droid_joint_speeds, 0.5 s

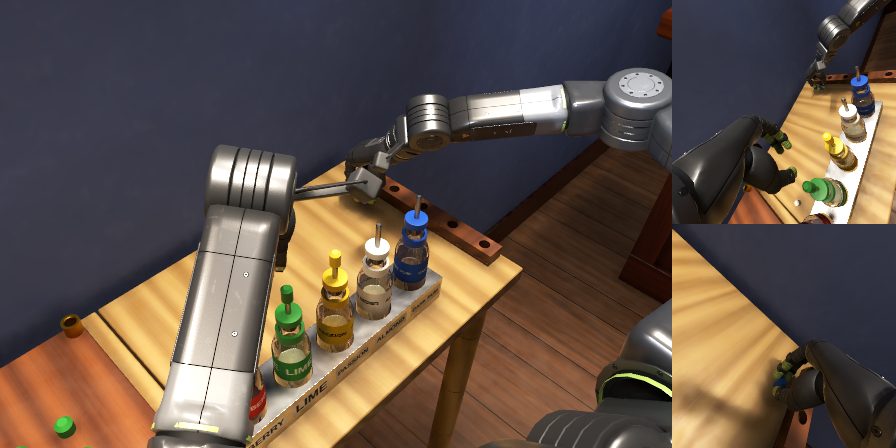R joints 94 12 -101 65 -111 52 -134, 648 1 42, 0 0 -100, 95 30 0, 9, tips 14 33 125, 24 56 126, 7 60 125, -10 40 67, -21 39 60. L joints 132 76 -103 115 100 -70 15, 430 301 255, 3 -4 -100, -90 44 -5, 27, tips 15 -26 124, 23 -67 125, 6 -68 125, -10 -39 63, -22 -39 56. Torso joints 266. Base. Camera -27 530 775, 60 -41 -69, -56 -83 0

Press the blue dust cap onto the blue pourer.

[0.34, 0.13, 0.08, 0.69, -0.04, 0.41, 0.55, 1.00, 0.004, 0.028, -0.009, -0.004, -0.009, -0.006, -0.002, -0.015, -0.006, 0.000, 0.000, -0.010, 0.002, 0.000, -0.007, -0.36, 0.10, -0.22, -0.49, 0.43, 0.23, -1.37, 0.72, 0.000, 0.000, 0.000, 0.000, 0.000, 0.000, 0.000, 0.000, 0.000, 0.000, -0.001, 0.002, -0.001, -0.001, 0.002, 0.001, 0.000, 0.000, 0.000]
